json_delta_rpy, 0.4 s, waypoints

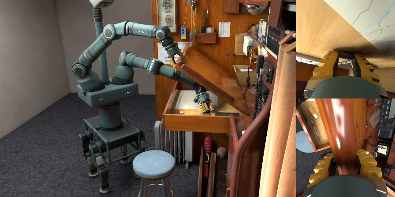R 653 208 1075, 34 34 -88, 62 62 48, 37. L 639 445 711, 59 -12 -80, 20 98 0, 30. Camera 1786 -707 1410, -80 48 -35, 53 84 -5

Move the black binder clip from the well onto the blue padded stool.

{"right": {"position": {"x": 2.8, "y": 2.6, "z": 3.5}, "rotation": {"roll": 0.3, "pitch": -0.3, "yaw": 0.0}, "grip": 0.00}, "left": {"position": {"x": -6.6, "y": -1.2, "z": 5.0}, "rotation": {"roll": -0.1, "pitch": 0.1, "yaw": 0.0}, "grip": 0.25}}
